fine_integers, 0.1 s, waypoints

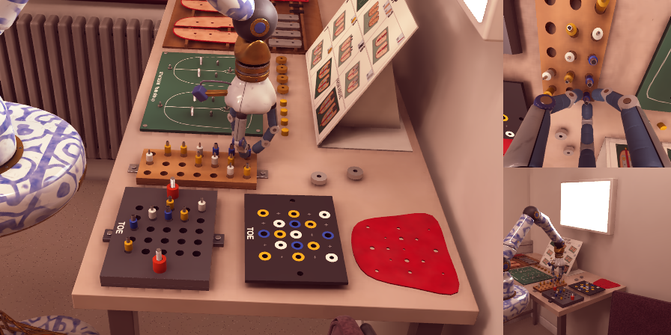R 522 109 43, -1 1 -100, 37 93 0, 16, tips 0 -16 147, 14 8 147, -14 8 147. Base. Camera 513 -882 702, 1 81 -58, 100 1 4
52231,10861,4297,-5947,-30782,-68,1641,0,-1611,14677,1431,844,14656,-1371,805,14675,0,0,0

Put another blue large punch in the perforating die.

52212,10875,3978,-6080,-30722,26,1603,0,-1606,14603,1438,838,14607,-1400,805,14641,82,58,1
